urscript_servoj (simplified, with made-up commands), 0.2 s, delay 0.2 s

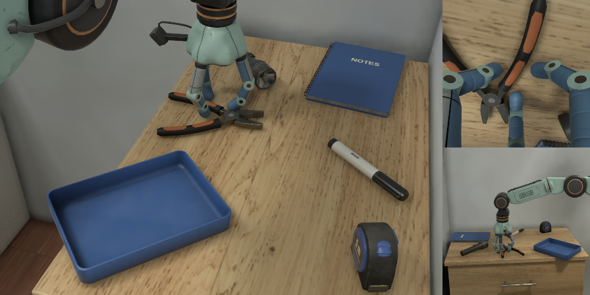R joints -51 75 29 -7 71 11, 413 561 15, 0 0 -100, 74 67 0, 39, tips 0 -28 146, 24 14 146, -23 14 147. Torso joints 252. Camera 259 -186 516, 17 77 -62, 98 -20 2
servoj([-0.8971, 1.3008, 0.5000, -0.1264, 1.2408, 0.1971])
rq_move(185)
set_thumb([0.000, -0.028, 0.146])
set_index([0.024, 0.014, 0.146])
set_middle([-0.023, 0.014, 0.147])
set_torso([0.252])

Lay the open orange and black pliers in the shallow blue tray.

servoj([-0.8968, 1.3009, 0.5005, -0.1256, 1.2402, 0.1963])
rq_move(200)
set_thumb([0.000, -0.023, 0.146])
set_index([0.020, 0.012, 0.146])
set_middle([-0.020, 0.012, 0.146])
